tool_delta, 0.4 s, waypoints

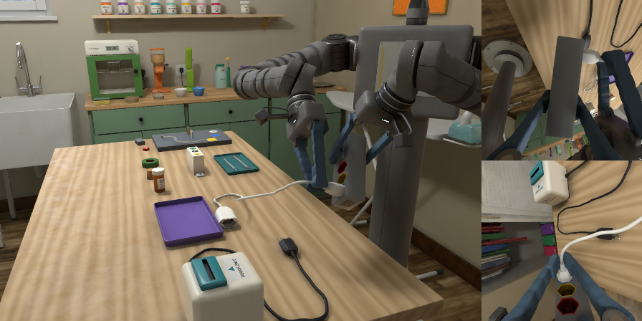R 146 299 711, 9 72 -69, -28 68 68, 7. L 225 279 795, -33 83 45, -94 -35 -3, 42. Camera 465, 0 33 94, 100 1 0

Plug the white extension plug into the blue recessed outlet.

R478500508500499500494 L497504499492500529492
